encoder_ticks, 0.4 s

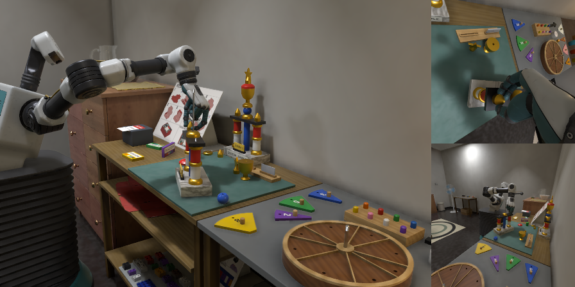R joints 26 118 91 99 -93 62, 427 -591 926, -28 24 -93, 38 -86 -34, 16, tips 13 33 124, 24 66 125, 6 62 123, -10 43 56, -22 42 51. Torso joints 77. Base. Camera -404 -1550 1210, 68 68 -27, 71 -70 0
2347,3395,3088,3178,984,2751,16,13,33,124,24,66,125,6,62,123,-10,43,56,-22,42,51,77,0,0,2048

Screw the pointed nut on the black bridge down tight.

2386,3364,3107,3152,987,2649,21,13,29,124,24,70,125,6,65,124,-11,42,56,-21,42,51,77,0,0,2048
